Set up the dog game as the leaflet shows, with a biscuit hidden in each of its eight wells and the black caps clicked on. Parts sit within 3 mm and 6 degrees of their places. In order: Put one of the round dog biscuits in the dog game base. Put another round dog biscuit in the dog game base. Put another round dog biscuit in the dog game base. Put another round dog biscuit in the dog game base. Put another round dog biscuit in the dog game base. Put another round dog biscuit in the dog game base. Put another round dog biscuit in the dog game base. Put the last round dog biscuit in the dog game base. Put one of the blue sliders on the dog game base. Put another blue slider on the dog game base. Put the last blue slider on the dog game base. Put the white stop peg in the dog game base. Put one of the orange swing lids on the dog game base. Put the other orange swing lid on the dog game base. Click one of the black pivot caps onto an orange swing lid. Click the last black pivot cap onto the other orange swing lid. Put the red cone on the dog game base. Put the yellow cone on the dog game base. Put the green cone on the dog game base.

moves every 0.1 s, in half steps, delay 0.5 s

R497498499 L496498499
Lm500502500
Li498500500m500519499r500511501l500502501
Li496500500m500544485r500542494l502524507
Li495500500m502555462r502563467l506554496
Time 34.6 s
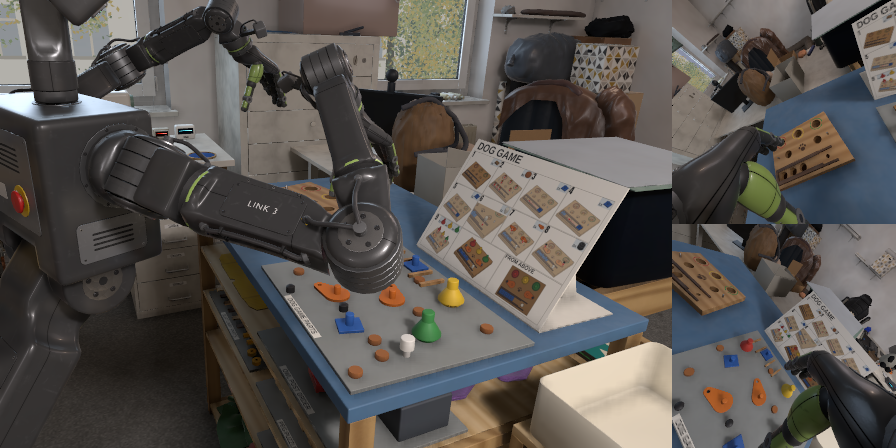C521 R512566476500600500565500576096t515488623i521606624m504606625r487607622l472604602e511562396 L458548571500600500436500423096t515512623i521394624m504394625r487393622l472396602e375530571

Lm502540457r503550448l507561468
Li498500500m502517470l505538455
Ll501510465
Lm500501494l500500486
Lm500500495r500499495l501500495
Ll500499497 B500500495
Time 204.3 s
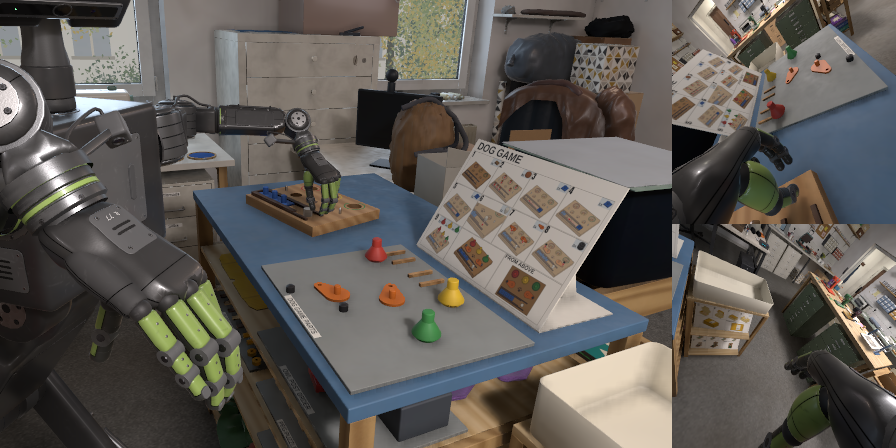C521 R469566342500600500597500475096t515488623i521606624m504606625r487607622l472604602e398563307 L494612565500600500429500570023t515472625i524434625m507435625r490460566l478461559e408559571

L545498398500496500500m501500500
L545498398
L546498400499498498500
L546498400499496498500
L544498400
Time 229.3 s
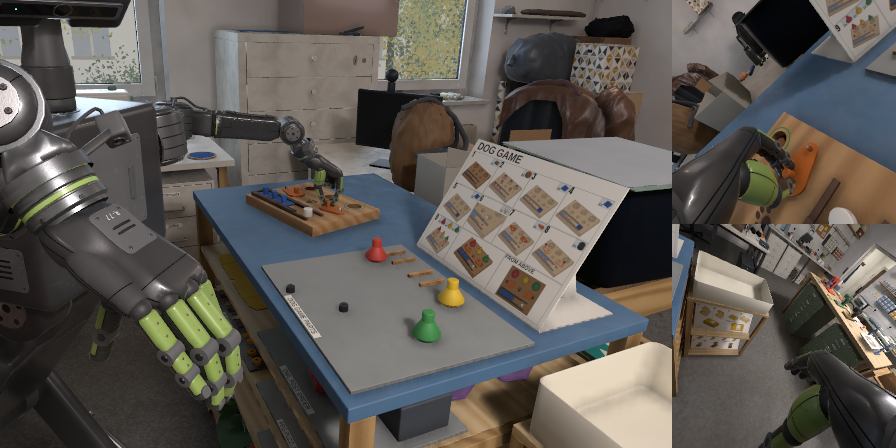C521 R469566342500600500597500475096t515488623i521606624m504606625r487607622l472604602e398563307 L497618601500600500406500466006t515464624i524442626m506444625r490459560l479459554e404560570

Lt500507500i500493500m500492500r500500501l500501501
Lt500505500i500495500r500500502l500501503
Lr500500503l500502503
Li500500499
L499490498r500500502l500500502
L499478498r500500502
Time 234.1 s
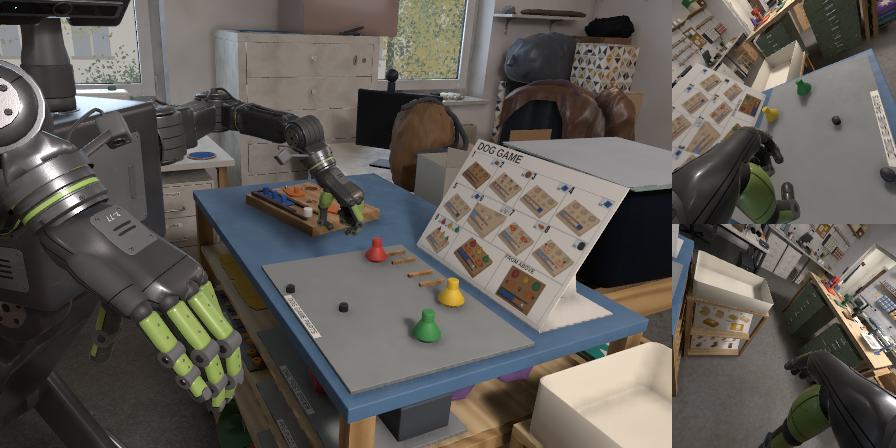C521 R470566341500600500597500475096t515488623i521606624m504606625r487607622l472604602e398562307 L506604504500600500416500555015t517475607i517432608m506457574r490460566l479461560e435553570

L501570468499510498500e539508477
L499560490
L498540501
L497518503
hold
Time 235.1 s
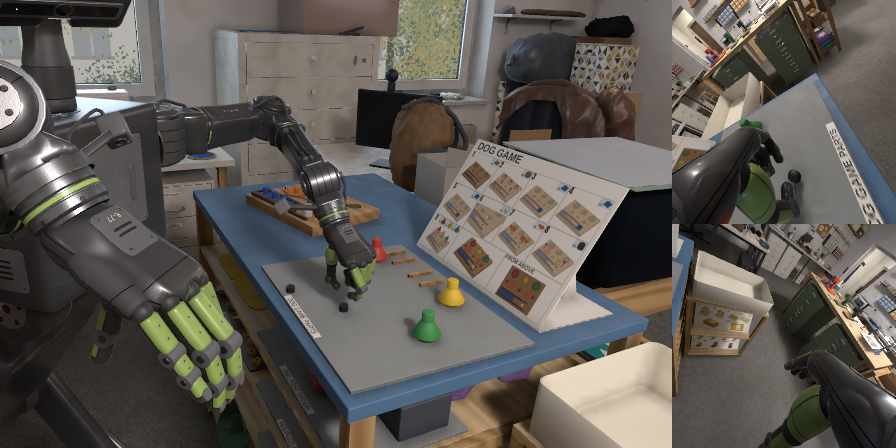C521 R470566341500600500597500475096t515488623i521606624m504606625r487607622l472604602e398563307 L509621474500600500436500577015t517474607i517432608m507457574r490460566l479461560e462554559

hold
L499498503
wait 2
L499518498
L503534495
L503536495
L499528498
L498514501
hold
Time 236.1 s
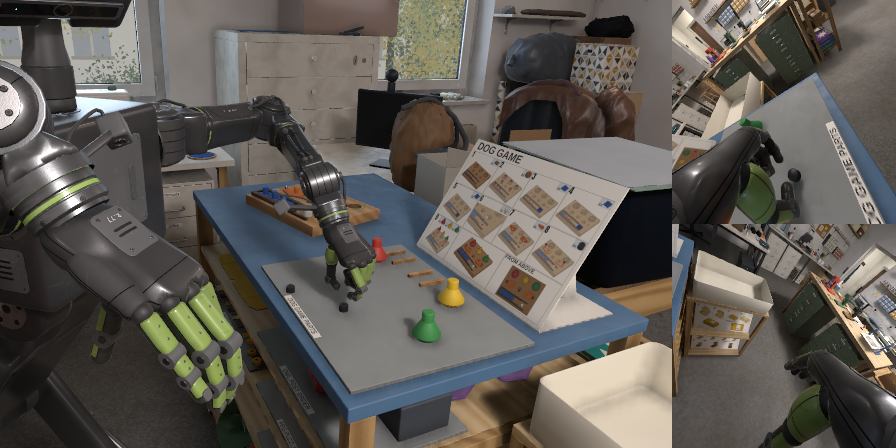C521 R470566341500600500597500475096t515488623i521606624m504606625r487607622l472604602e398563307 L509623474500600500436500577015t517474607i517432608m507457574r490460566l479461560e463555559

L498498501
Lt500495500i500505500
hold
Li500505500
Li501505500
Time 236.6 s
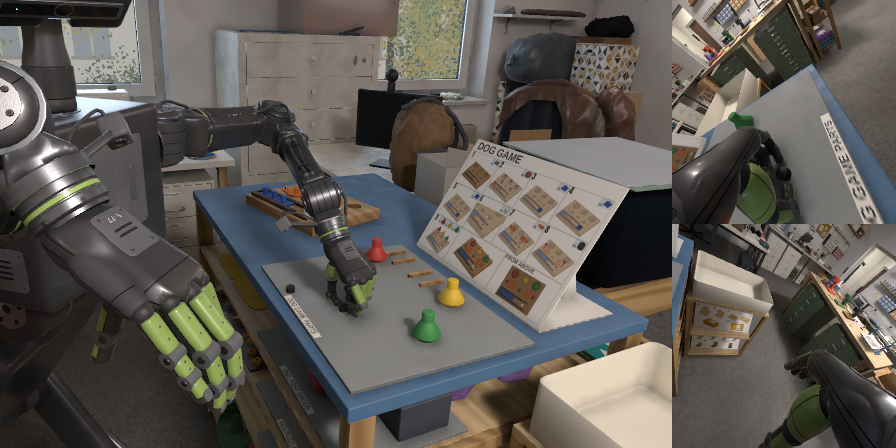C521 R470566341500600500597500475096t515488623i521606624m504606625r487607622l472604602e398563307 L509629473500600500436500577015t517474607i517432608m507457574r490460566l479461560e465557558

Li501505500
Lt501498500i501505500
Lt501498498i500503498
Lt501490495i501509494m500500497r500500498l500500498
Lt502484491i503514490r500500497
Lt502483491i503515490m500500497r500500497l501500497
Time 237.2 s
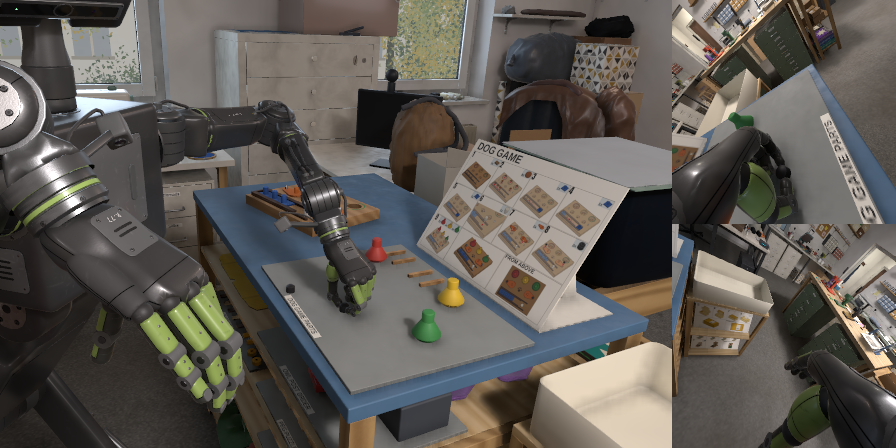C521 R470566341500600500597500475096t515488623i521606624m504606625r487607622l472604602e398563307 L509629473500600500436500577007t517470607i518439608m507457574r490460566l479461560e465557558

Lt502481491i504518490m500500497r500500497
Lm500500497r500500497l501499497
Lt503482490i503518489m500500497r500500497
Lm500500497r500500497l500500498
Li504518488m500500497r500500497l500500498
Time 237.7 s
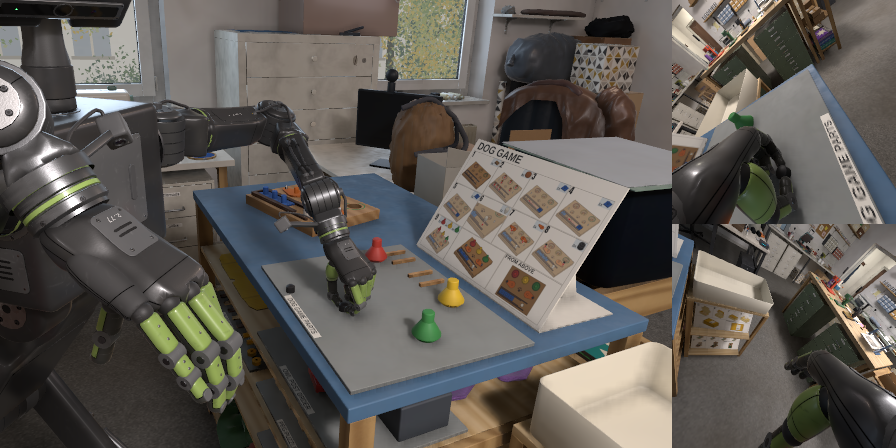C521 R470566341500600500597500475096t515488623i521606624m504606625r487607622l472604602e398563307 L509629473500600500436500577004t517468606i518440607m507457571r490460563l479461557e465557558

L498496501
L498478501m500499497r500499498l500499498
L497456505
L493432519498496501500
L488418535500490500500m500499499r499499499l500499499
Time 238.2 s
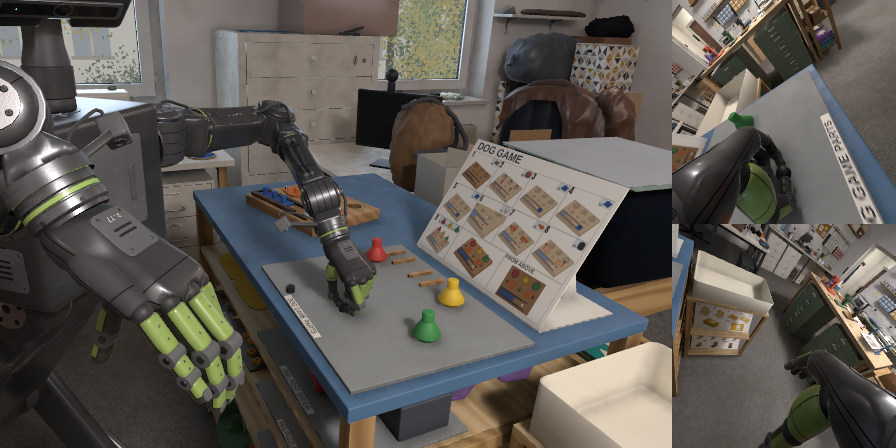C521 R470566341500600500597500475096t515488623i521606624m504606625r487607622l472604602e398563307 L509629473500600500436500577004t517468606i518440608m507457566r491460559l479460554e465557558

L479440565500480500500
L474470592500472500500
L472490605501468502500r500498499
L470498606501468502500
L470500606500468500500e382506518
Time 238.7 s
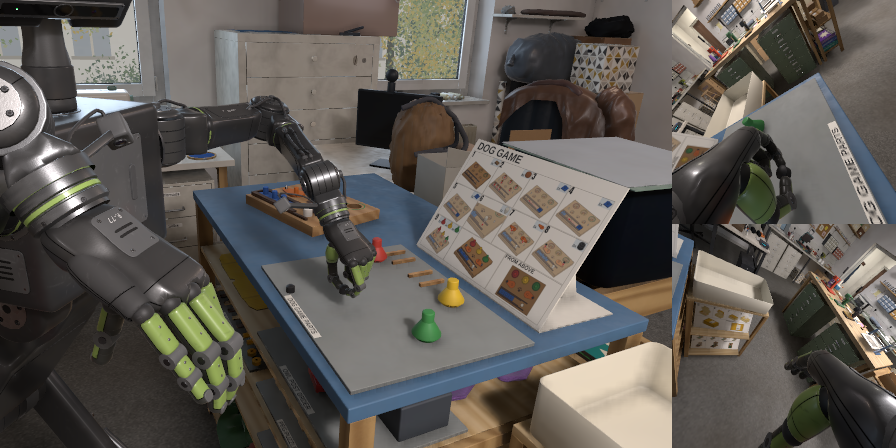C521 R470566341500600500597500475096t515488623i521606624m504606625r487607622l472604602e398563307 L508616477500600500433500574005t517468606i518440608m507455563r490459557l479459552e458554562

L472498603500470500500e384512511
L472498603500470500500e393510500
L472500605501468502500e401506493
L472500605501468502500
L472500605502468499500
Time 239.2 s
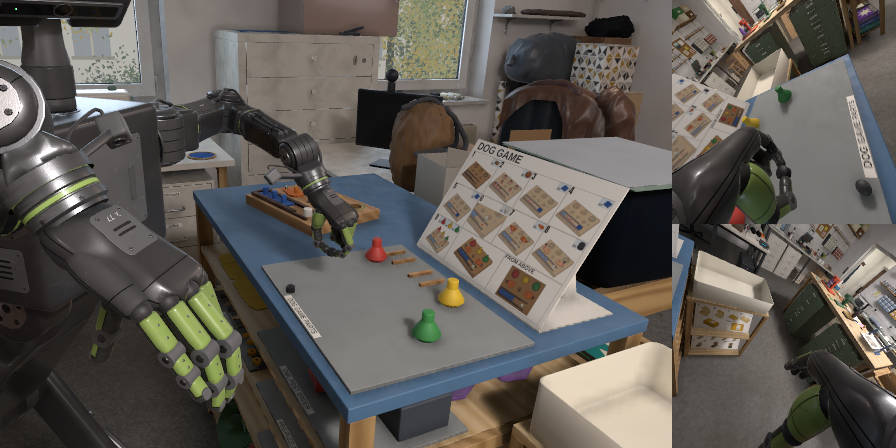C521 R470566342500600500597500475096t515488623i521606624m504606625r487607622l472604602e398563307 L502612502500600500416500555005t517468606i518440608m507455563r490457556l478459551e434553570

L472498605502468499500
L472498603501468502500e435504481
L474498605501468502500
L474500605500468500500
L472500603502468499500
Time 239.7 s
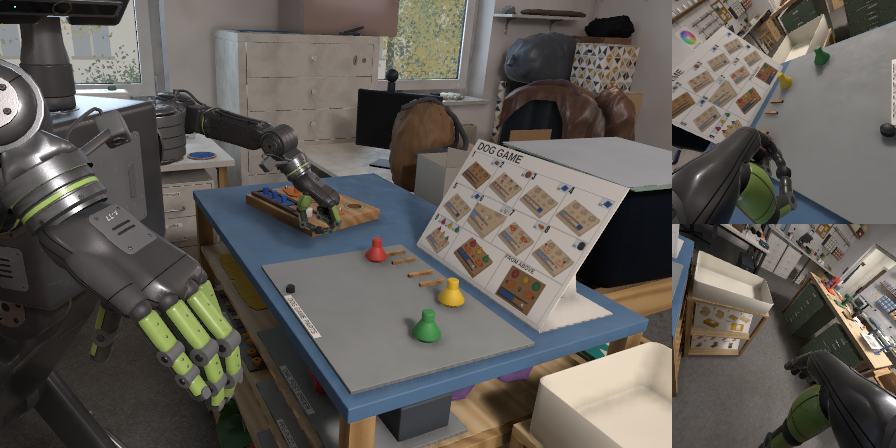C521 R469566342500600500597500475096t515488623i521606624m504606625r487607622l472604602e398562307 L493612534501600499403501524005t517468606i518440608m507455563r490457556l478459551e400555569

L472498603502468499500e472504486
L474498605500468500500e480508490
L474498605500470500500e487502493
L474498603503470501500e492500496
L474498603503468501500e497502499
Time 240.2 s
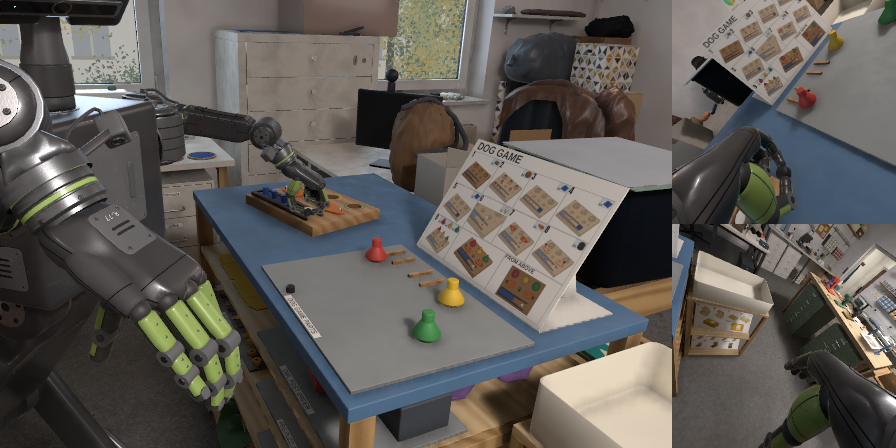C521 R469566342500600500597500475096t515488623i521606624m504606625r487607622l472604602e398562307 L485612563500600499400500493005t517468606i518440608m507455563r490457556l478459551e386554564

L474498605500468500500
L474498605500468500500
L474498603503468501500
L474498603503468501500
L474498603502468499500e527508512
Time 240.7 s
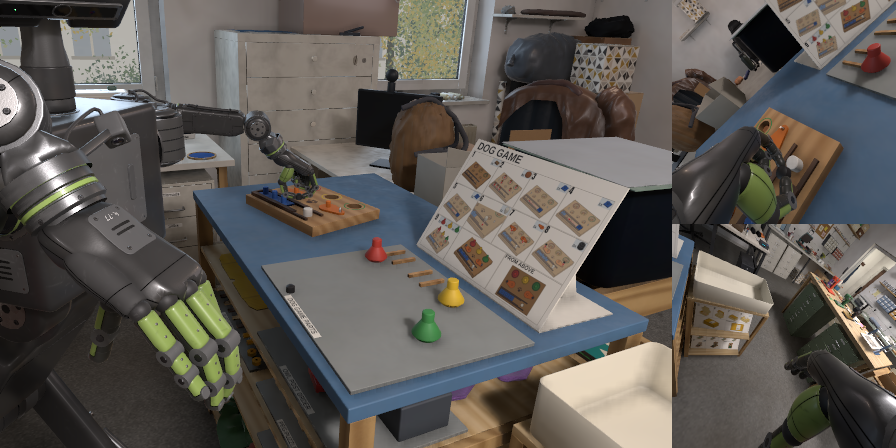C521 R469566342500600500597500475096t515488623i521606624m504606625r487607622l472604602e399563307 L477612592500600500407500464005t517468606i518440608m507455563r490457556l478459551e382556562

L475500602502468499500
L476506596503470501500
L478512584503474501500
L489520552502484499500
L498526520502492499500
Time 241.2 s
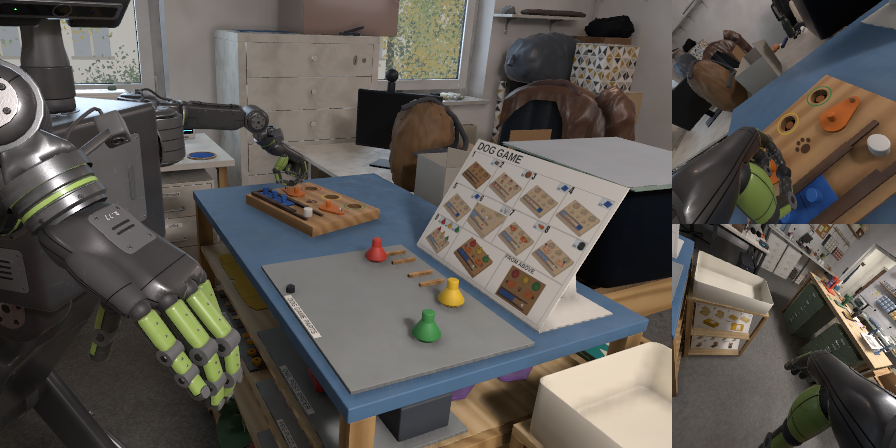C521 R469566342500600500597500475096t515488623i521606624m504606625r487607622l472604602e398563307 L469612621501600499422500438005t517468606i518440608m507455563r490457556l478459551e387556565

L501516504
hold
hold
hold
hold
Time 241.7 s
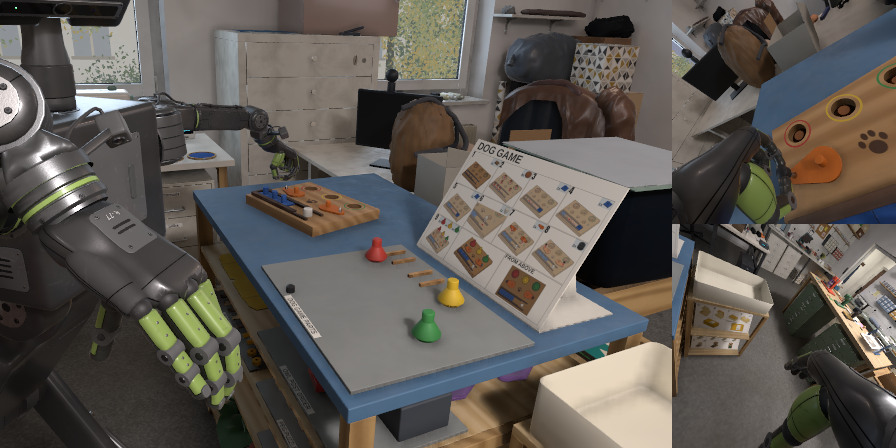C521 R469566342500600500597500475096t515488623i521606624m504606625r487607622l472604602e398562307 L464617639501600499435500424005t517468606i518440608m507455563r490457556l478459551e396558568

L503498495
L505498494
hold
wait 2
L502500499
L503504501
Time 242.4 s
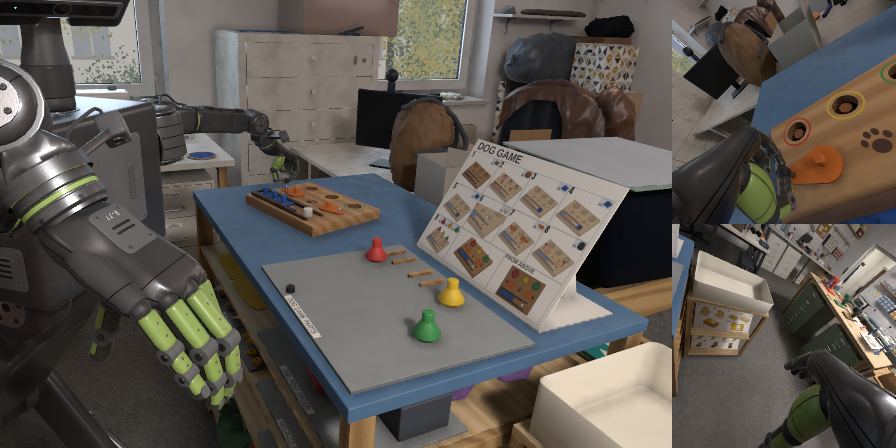C521 R469566342500600500597500475096t515488623i521606624m504606625r487607622l472604602e398562307 L464618639501600500435500424005t517468606i518440608m507455563r490457556l478459551e396558568

L503506501
L502506499
L499506498
L499508498
hold
L501500497
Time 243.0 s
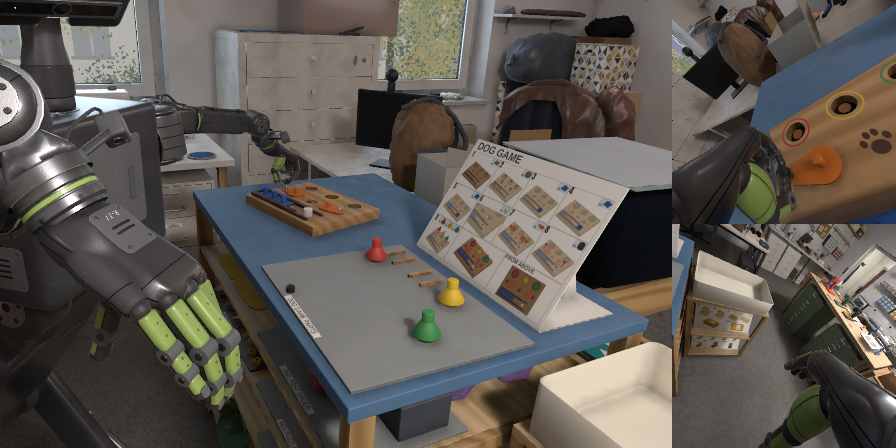C521 R469566342500600500597500475096t515488623i521606624m504606625r487607622l472604602e398562307 L464619639501600500435500424005t517468606i518440608m507455563r490457556l478459551e396559568

L501498497
hold
hold
L501502497
L501506497
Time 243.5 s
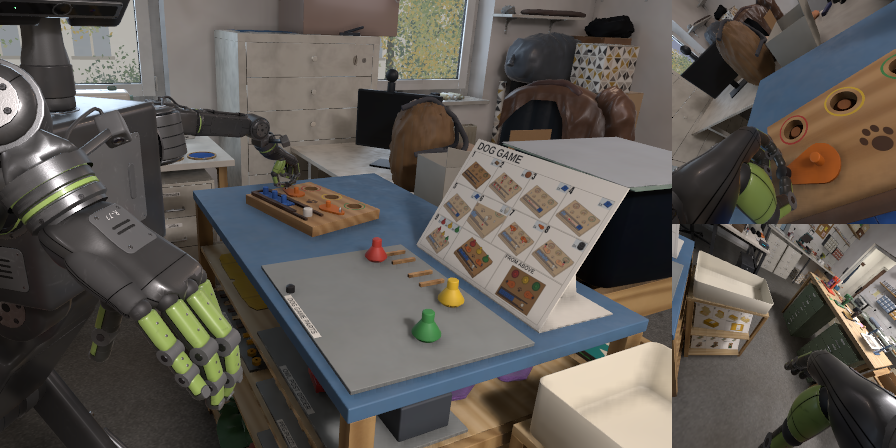C521 R469566342500600500597500475096t515488623i521606624m504606625r487607622l472604602e398562307 L464621639500600500435500424005t517468606i518440608m507455563r490457556l478459551e397559568

L501506497
L499508498
L499510498
L500512500499500503500
Lt502483491i504519487
L502510499
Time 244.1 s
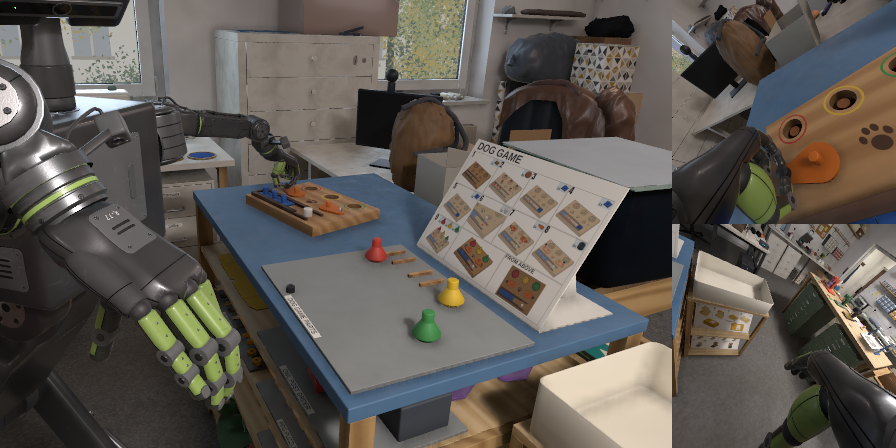C521 R469566342500600500597500475096t515488623i521606624m504606625r487607622l472604602e398562307 L464622639501600500435501424005t517467606i518440608m507455563r490457556l478459551e397560568

hold
hold
L502504499
L502498499
L501494497
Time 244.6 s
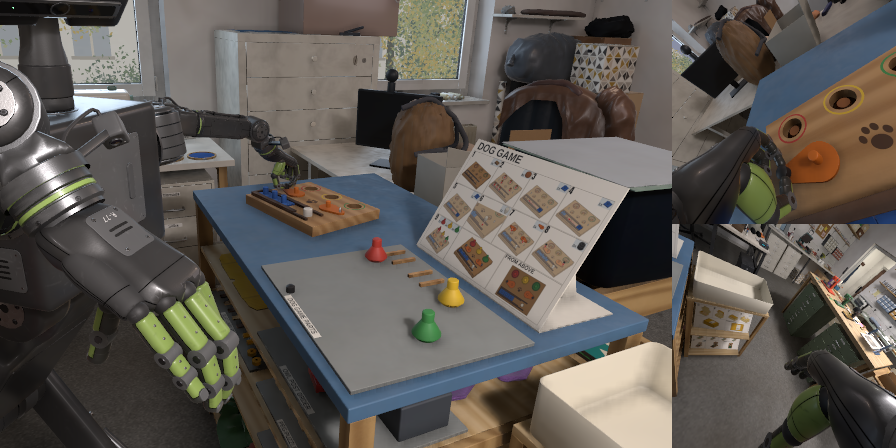C521 R469566341500600500597500475096t515488623i521606624m504606625r487607622l472604602e398562307 L464622639501600500436501423005t517468606i518440608m507455563r490457556l478459551e397560568

L501492497
hold
hold
L501496496
hold
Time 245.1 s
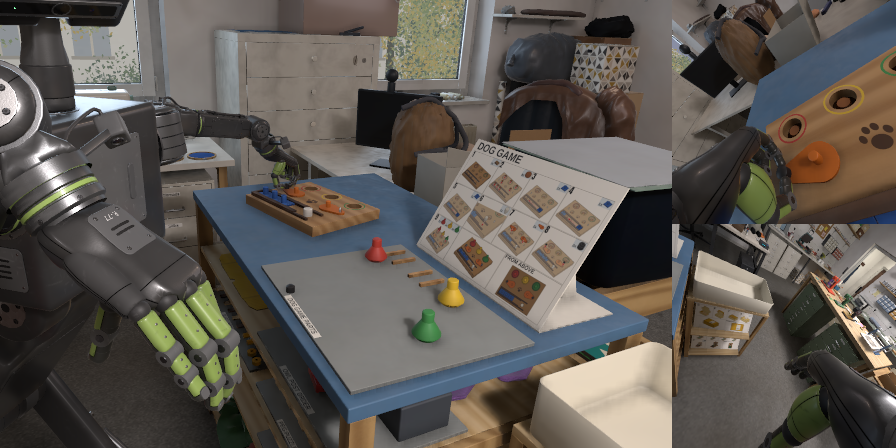C521 R469566342500600500597500475096t515488623i521606624m504606625r487607622l472604602e398563307 L464622639500600500436500424005t517468607i518440608m507455563r490457556l478459551e397560568

hold
hold
L501496497
hold
hold
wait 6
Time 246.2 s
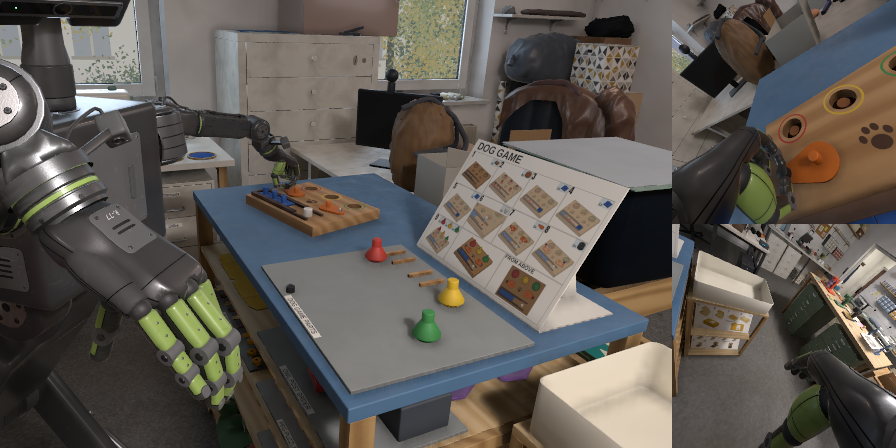C521 R469566342500600500597500475096t515488623i521606624m504606625r487607622l472604602e398562307 L464622639500600500435500424005t517468607i518440608m507455563r490457556l478459551e397560568

Lt502490495i502511493
Lt500499500i500501500
Lt500502500i500498500
Lt500504500i500496500
Lt500506501i500494499m500501502r500501502l500501501
Lt500505499i499495499m500502506r500502504l500501503
Lt500501500i499497500m500502507r500501503l500501503
Lt500498499i499500500m500501507r500501506l501501505
L499488498t500500499i500499500m499500506
L501466497t500501500r500501504l500500503
L503452482500508500500r500500502l500500502
L506454452500522500500r500500502l500500502
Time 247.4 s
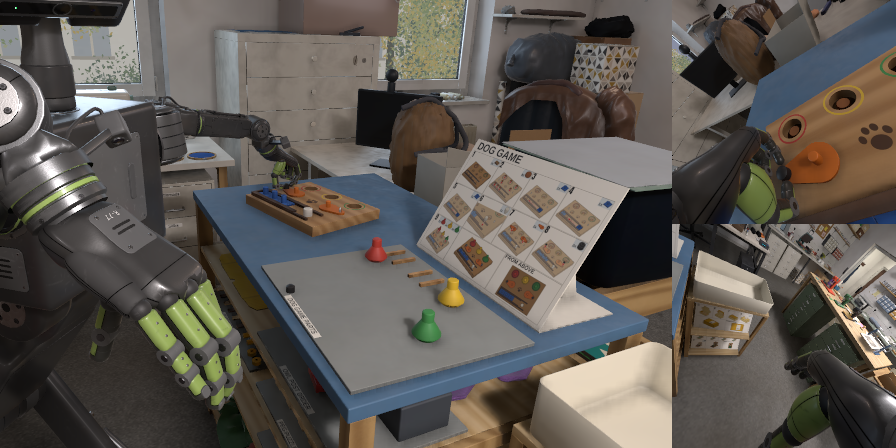C521 R469566342500600500597500475096t515488623i521606624m504606625r487607622l472604602e398562307 L464622639500600500435500424014t517474607i518434608m507456567r490459559l478460553e397560568

L507466429500534500500r500500502
L510482417500538500500
L510494417500538500500
L510498417500538500500
L512498417498538501500
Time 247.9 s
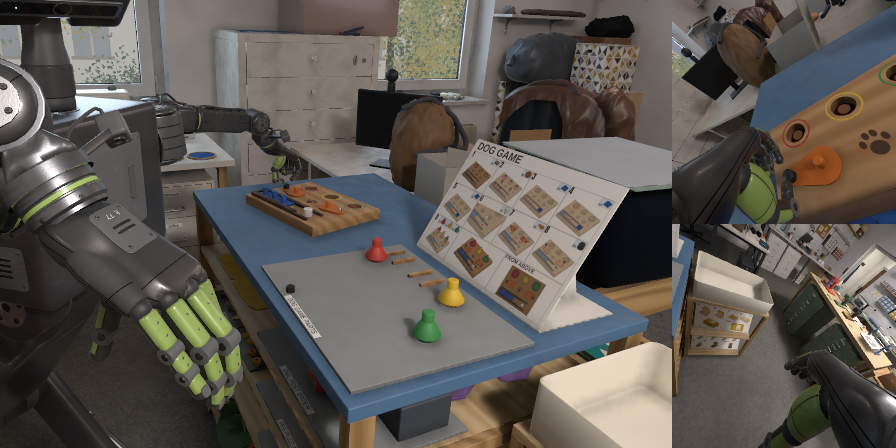C521 R469566342500600500597500475096t515488623i521606624m504606625r487607622l472604602e398562307 L465615637500600500432500427014t517474607i518432608m506457574r490460564l478460558e393557567

L512498417498540501500
L512500417500540500500
L510500417500538500500
L512498417498538501500e489518491
L510498419498538501500e491518492
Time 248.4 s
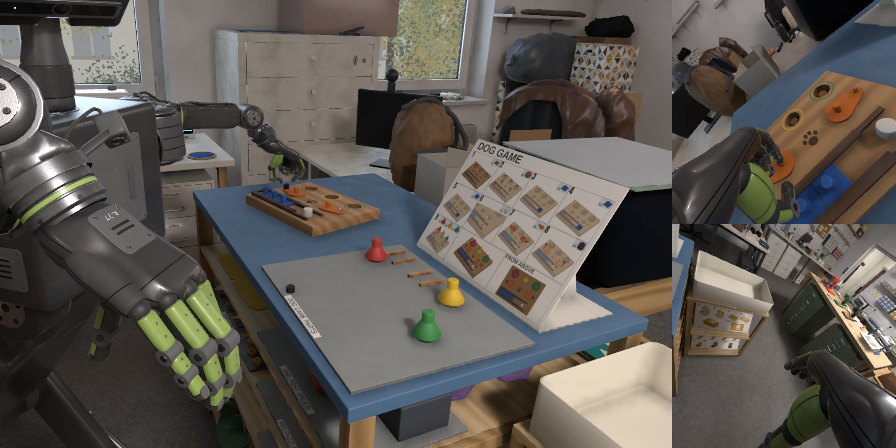C521 R469566342500600500597500475096t515488623i521606624m504606625r487607622l472604602e398562307 L467612615500600501411500455014t517474607i518432608m506457574r490460566l478460559e383558563

L512500419498538501500
L510500419498538501500
L510498419498538501500
L510498419500538500500
L512500417500538500500
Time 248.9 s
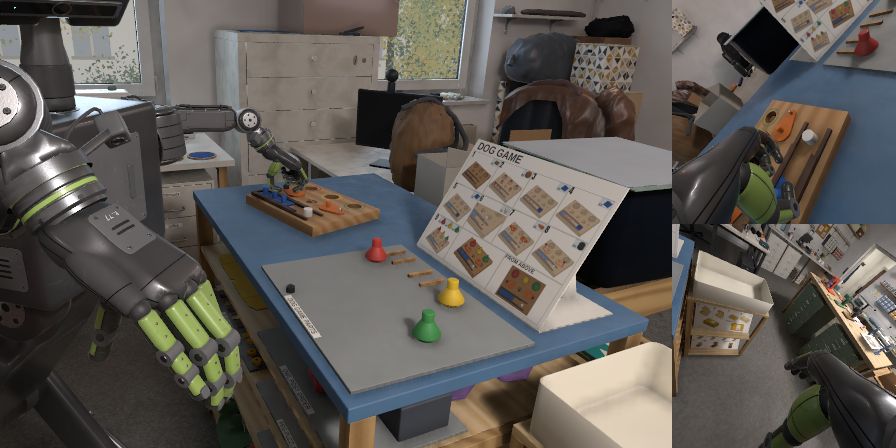C521 R469566342500600500597500475096t515488623i521606624m504606625r487607622l472604602e398562307 L470612593500600501401500490014t517474607i518432608m506457574r490460566l478460559e379561560

L512500417498538501500
L510498419498538501500e515510508
L511498421498538501500
L511498421500538500500
L510500419500538500500
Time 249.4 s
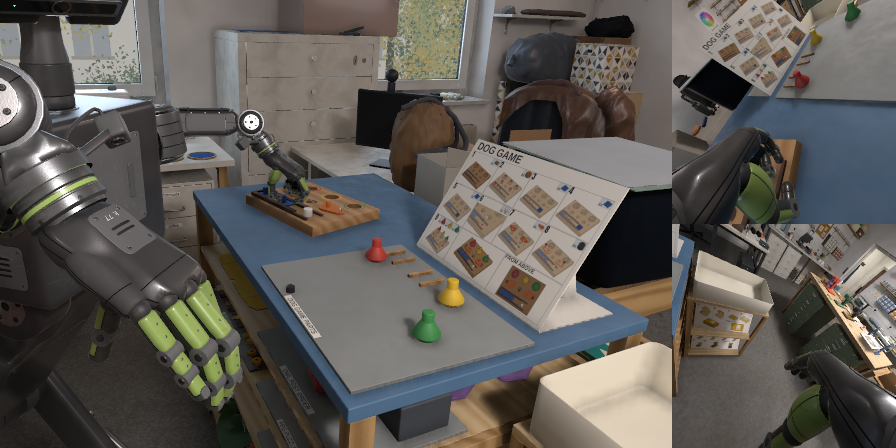C521 R469566342500600500597500475096t515488623i521606624m504606625r487607622l472604602e398562307 L473612570500600501403500526014t517474607i518432608m506457574r490460566l478460559e379561560

L510500419498538501500
L510498419498538501500e537504518
L510498419500538500500e543508518
L510500419500538500500
L510500419498538501500
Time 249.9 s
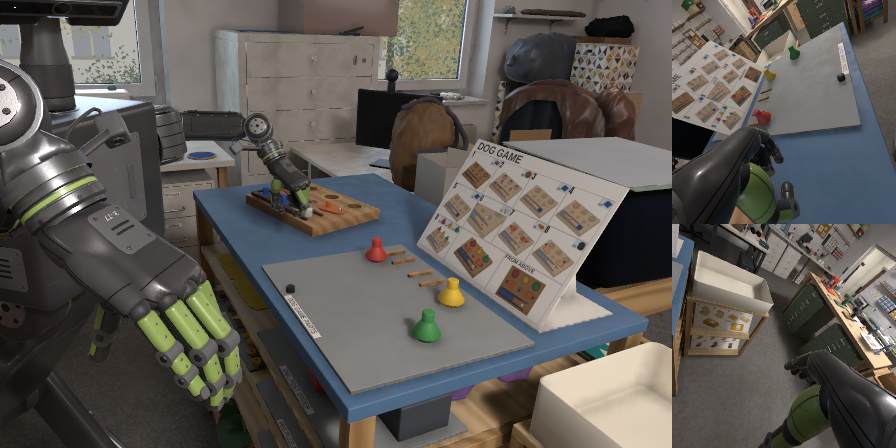C521 R469566342500600500597500475096t515488623i521606624m504606625r487607622l472604602e398562307 L476612548500600501419499559014t517474607i518432608m506457574r490460566l478460559e385562563

L510498419498536501500
L510498419500536500500
L510500419500538500500
L510500419497538499500
L508498420497538499500
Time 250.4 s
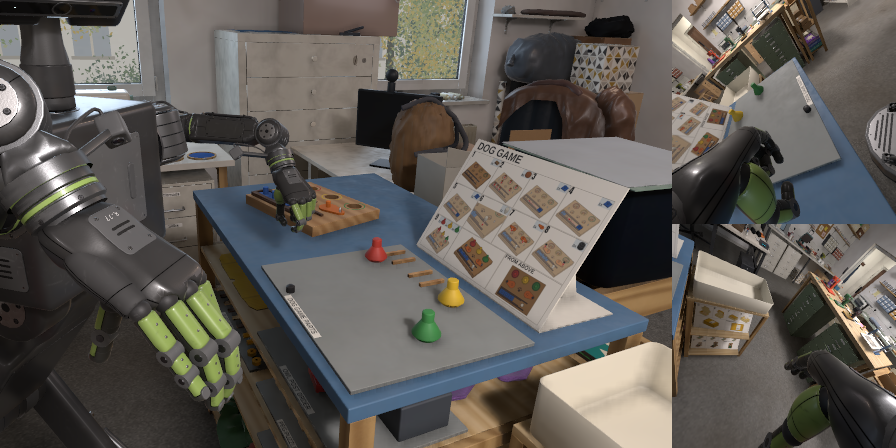C521 R469566342500600500597500475096t515488623i521606624m504606625r487607622l472604602e398562307 L478612526500600501446499584014t517474607i518432608m506457574r490460566l478460559e399562568

L508508424500536500500
L508526431500532500500
L507538448498524501500
L503540476
L501530496
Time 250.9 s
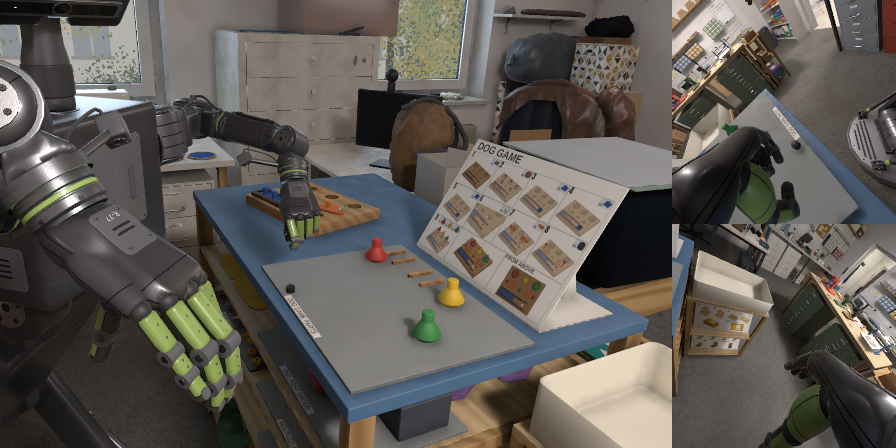C521 R469566342500600500597500475096t515488623i521606624m504606625r487607622l472604602e398562307 L481612504500600500479500598014t517474607i518432608m506457574r490460566l478460559e423557572

L497512503499500498500
hold
hold
hold
hold
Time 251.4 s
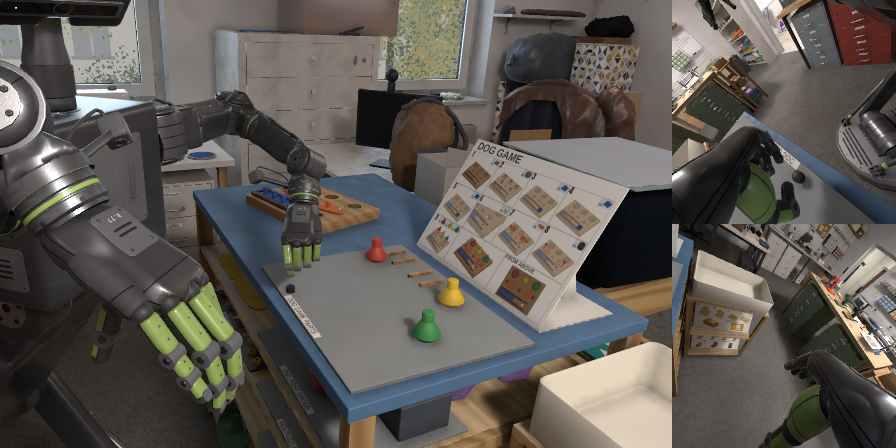C521 R470567341500600500597500475096t515488623i521606624m504606625r487607622l472604602e398562307 L483620490499600500501500600014t517474607i518432608m506457574r490460566l478460559e440554569

hold
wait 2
L497510499
L499520496
L498528494
L499530496
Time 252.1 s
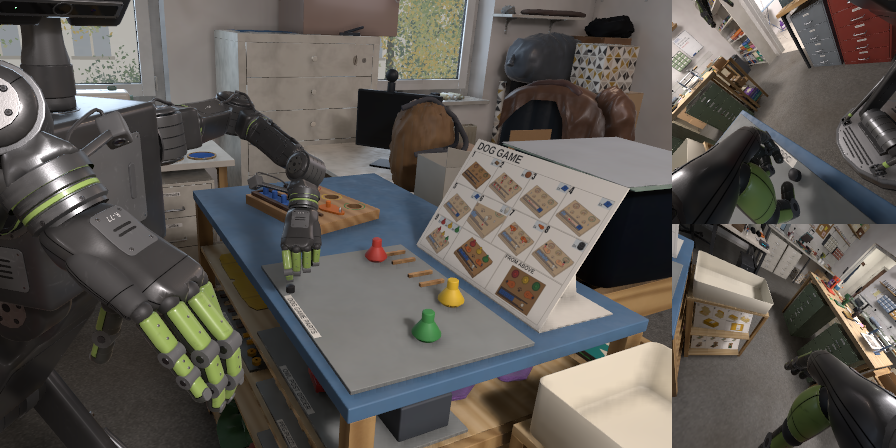C521 R470566341500600500597500475096t515488623i521606624m504606625r487607622l472604602e398562307 L483621490500600500501500600014t517474607i518432608m506457574r490460566l478460559e439554569

L499524498
L500514500
L498506501
L497502499
hold
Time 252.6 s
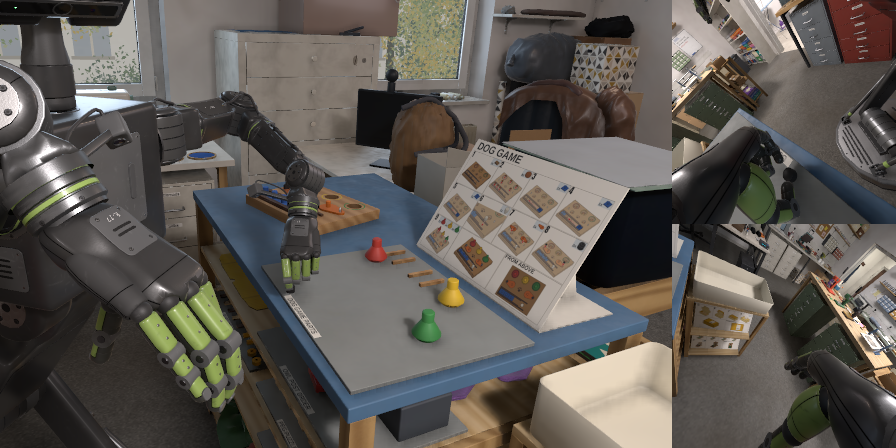C521 R470566341500600500597500475096t515488623i521606624m504606625r487607622l472604602e398562307 L483627490500600500501500600014t517474607i518432608m506457574r490460566l478460559e442554568

L500498500t500495500i500505500
hold
Li500505500
Lt500498500i500505500
Li500505500
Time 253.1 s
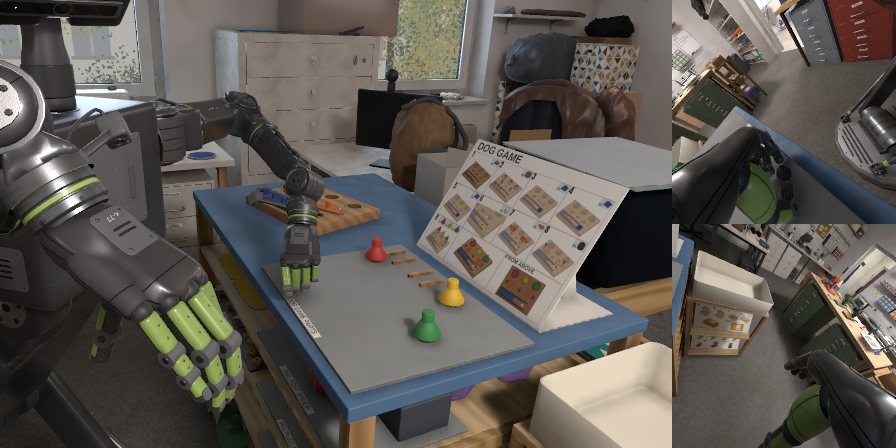C521 R470566341500600500597500475096t515488623i521606624m504606625r487607622l472604602e398562307 L483629489500600500501500600014t517474607i518432608m506457574r490460566l478460559e443554568

Li500503500
Lt501495497i501506497m500500499r500500499
Lt502488493i503512492m501500497r500500497l500500498
Lt502483490i504517489l501500497
Li503516490m500500497r500500497
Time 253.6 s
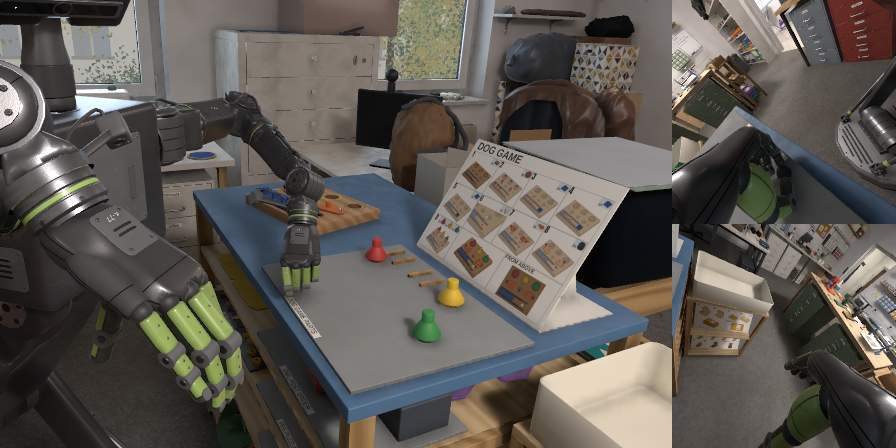C521 R470566341500600500597500475096t515488623i521606624m504606625r487607622l472604602e398562307 L483629489500600500501500600006t517469607i518439608m506457574r490460566l478460559e443554568

Lt502482491i503518490m500500497r500500497l501499498
Lm500500497r500500497l500500498
Li504519489m500500497r500500497l500500498
L498496501t503486493i503515491m500500497r500500497l500500498
L498478501t502491495i502511494m500500497l500499498
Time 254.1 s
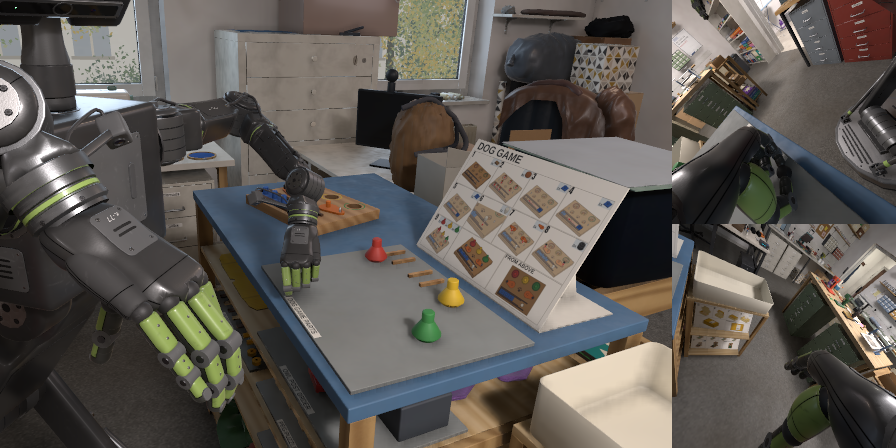C521 R470566341500600500597500475096t515488623i521606624m504606625r487607622l472604602e398562307 L483629490500600500501500600004t517468606i518440607m507457570r490460563l479460557e443554568

L499456504500498500500t502492496i502509495m500500497r500499497l500499498
L506438525500490500500m500499498l500499498
L513434555500482500500m500499498l500499498e430514511
L518456583500476500500t501491495i502510494m500499499r499499499e418520513
L520482598500470500500t501489494i502512493m500499499e419518509
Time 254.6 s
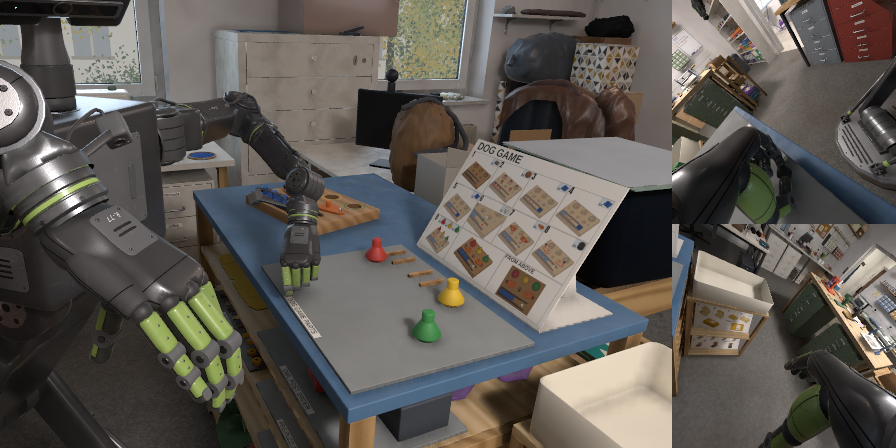C521 R470566341500600500597500475096t515488623i521606624m504606625r487607622l472604602e398562307 L483627490500600500501500600004t517468606i518440608m507457565r490460559l479460553e442554568

L523496608501466502500t501487494i502514492r499498499e428514504
L525498607501466502500t502485492i503515490e441516500
L527498605500466500500t503483491i504517489e455510497
L527500605502466499500t503482490i504518488e463508497
L525500607502466499500e472510496
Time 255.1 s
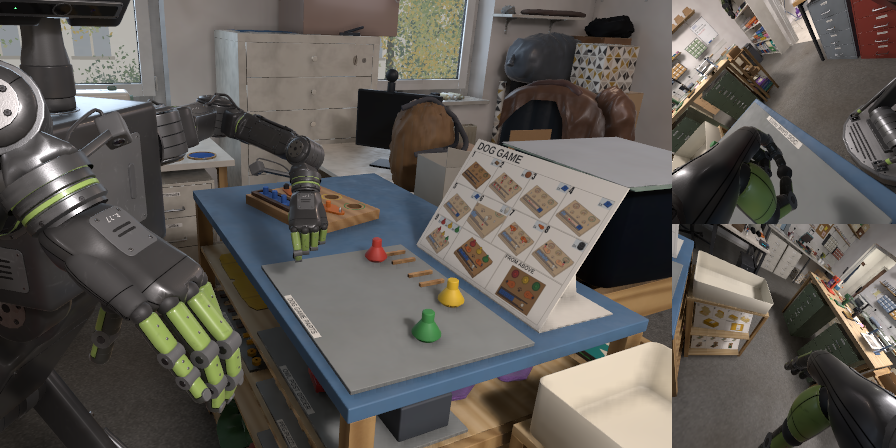C521 R469566341500600500597500475096t515488623i521606624m504606625r487607622l472604602e398563307 L486615506500600500482500598005t518468606i519440608m506456563r490458556l478458551e424557571

L525498607502466499500
L525498605500466500500
L525498605500466500500
L527500607503466501500
L527498605503466501500e515502502
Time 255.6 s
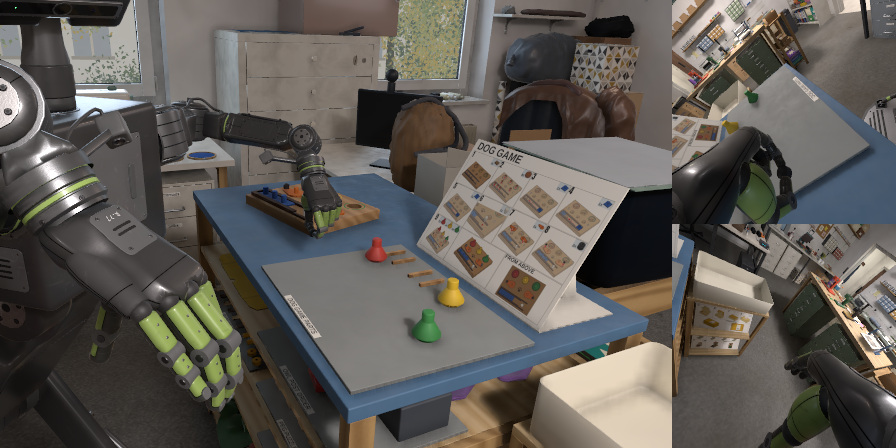C521 R469566342500600500597500475096t515488623i521606624m504606625r487607622l472604602e398562307 L493615536500600499451501587005t517468606i518440608m506455562r490457556l478458551e412561571

L527498605502466499500e517504501
L526498603502466499500e526500502
L525498599502468499500
L522502590502472499500
L517508560502480499500
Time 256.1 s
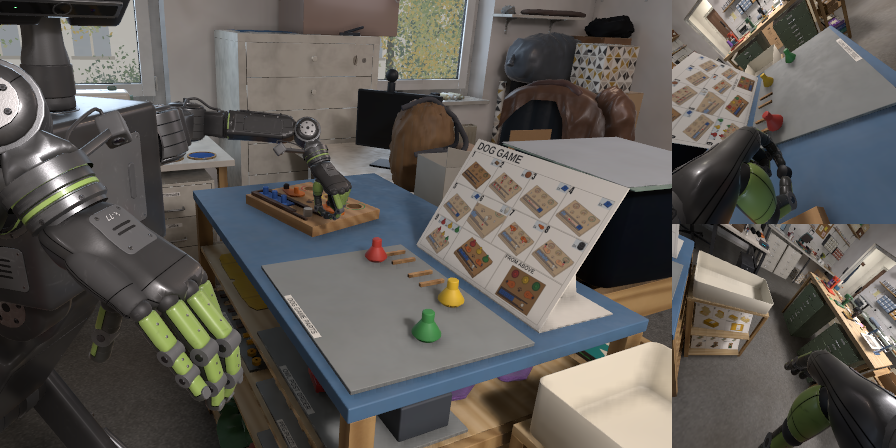C521 R469566342500600500597500475096t515488623i521606624m504606625r487607622l472604602e398562307 L500615566499600499426500567005t517468606i518440608m506455562r490457556l478458551e412561571

L510512531502488499500
L504508511t503484491i504517489
Lt502488494i502513492
L499498498t502493496i502509495r500499499
L499498498502500499500
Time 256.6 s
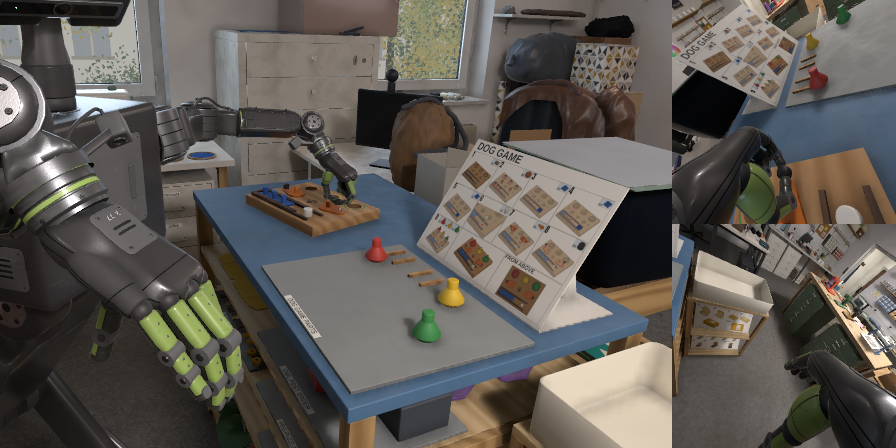C521 R470566342500600500597500475096t515488623i521606624m504606625r487607622l472604602e398562307 L505616591500600499410500544005t517468606i518440608m506455562r490457556l478458551e420560571

Lt501492496
Li502510494
Lr500500501
Lt501491496
Li502511494
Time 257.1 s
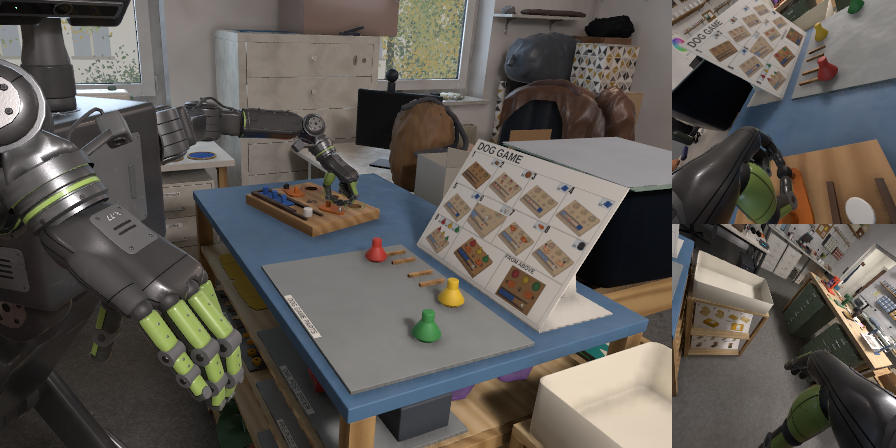C521 R469566342500600500597500475096t515488623i521606624m504606625r487607622l472604602e398562307 L506618593500600500409500542005t518468606i518440608m506455562r490457555l478458551e421560571

L499496496t501490495
hold
Lt501489495i503512493
hold
Li502512493
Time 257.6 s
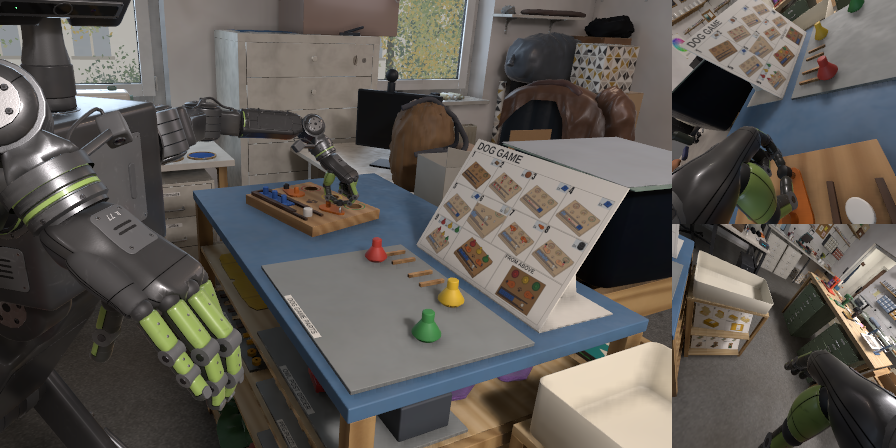C521 R470566342500600500597500475096t515488623i521606624m504606625r487607622l472604602e398562307 L506618593500600500409500542005t518468607i518440608m506455562r490457556l478458551e421560571

L502500499i500513492
L503504501t502488494
L503506501
L502506499
L499506498t502487494i503514492
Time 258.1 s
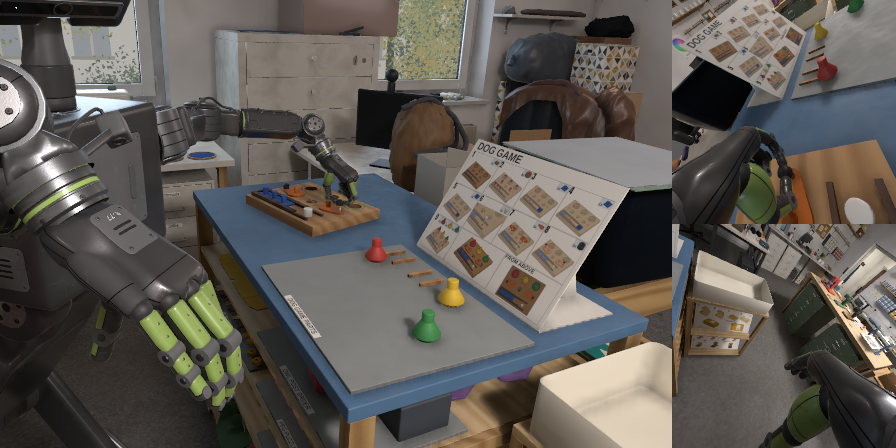C521 R470566342500600500597500475096t515488623i521606624m504606625r487607622l472604602e398562307 L506618592500600500409500542005t517468606i521440608m506455562r490457556l478458551e420560571

L499510498t502487493
L499508498
L499502498
hold
Li503514491
